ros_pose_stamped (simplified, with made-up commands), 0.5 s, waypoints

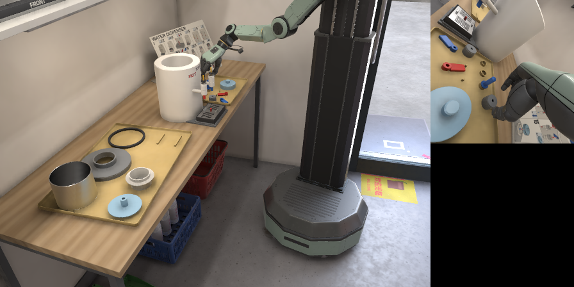R 58 -648 870, 6 -27 -96, 94 -31 14, 33, tips 19 20 149, 20 92 150, 8 53 90, -13 48 80. Base. Camera 1676 371 1683, -71 -44 -55, -50 86 -4
pose: {position: {x: 0.0578, y: -0.6479, z: 0.8697}, orientation: {x: 0.806, y: 0.575, z: -0.056, w: 0.129}}
gripper: {position: 0.0329}
thumb: {thumb_x: 0.0191, thumb_y: 0.0202, thumb_z: 0.1488}
index: {index_x: 0.0198, index_y: 0.0918, index_z: 0.1501}
middle: {middle_x: 0.0078, middle_y: 0.0526, middle_z: 0.0896}
ring: {ring_x: -0.0133, ring_y: 0.0485, ring_z: 0.0798}
base: {forward: 0.0000, left: 0.0000, turn_left: 0.000}

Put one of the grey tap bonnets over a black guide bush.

pose: {position: {x: 0.0578, y: -0.6471, z: 0.8640}, orientation: {x: 0.805, y: 0.576, z: -0.056, w: 0.133}}
gripper: {position: 0.0325}
thumb: {thumb_x: 0.0191, thumb_y: 0.0211, thumb_z: 0.1488}
index: {index_x: 0.0197, index_y: 0.0920, index_z: 0.1501}
middle: {middle_x: 0.0085, middle_y: 0.0527, middle_z: 0.0889}
ring: {ring_x: -0.0132, ring_y: 0.0485, ring_z: 0.0800}
base: {forward: -0.0002, left: 0.0000, turn_left: 0.000}
